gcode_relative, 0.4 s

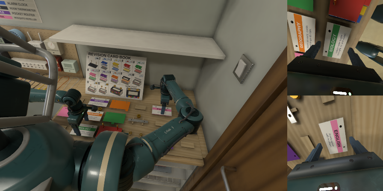R 558 -391 56, 0 0 -100, 100 -3 0, 88. L 348 44 56, 0 0 -100, -100 2 0, 88. Base. Camera -96 -286 700, 76 3 -65, 9 -99 6

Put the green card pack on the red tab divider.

T1 G91 G1 X0.0 Y-0.3 Z0.0
T2 G91 G1 X0.0 Y0.1 Z-19.3
